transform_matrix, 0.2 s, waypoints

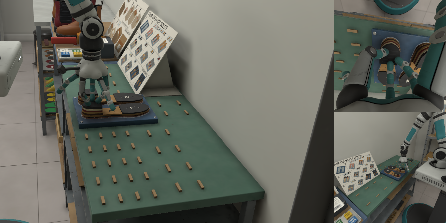R 404 40 80, 1 0 -100, 63 78 0, 24, tips 0 -20 147, 112 -36 129, 12 16 147, -12 16 147, -114 -37 128. Base. Camera 393 -1233 641, 19 89 -42, 98 -18 8
matrix: -0.778 0.628 0.007 0.404 0.628 0.778 0.000 0.040 -0.005 0.004 -1.000 0.080; gripper: 0.024; thumb: 0.000 -0.020 0.147; index: 0.112 -0.036 0.129; middle: 0.012 0.016 0.147; ring: -0.012 0.016 0.147; little: -0.114 -0.037 0.128
base: 0.000 0.000 0.000

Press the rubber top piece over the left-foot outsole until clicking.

matrix: -0.778 0.628 0.001 0.404 0.628 0.778 0.001 0.040 -0.001 0.001 -1.000 0.086; gripper: 0.025; thumb: 0.000 -0.020 0.146; middle: 0.012 0.016 0.146; little: -0.115 -0.037 0.127
base: 0.000 -0.001 0.000
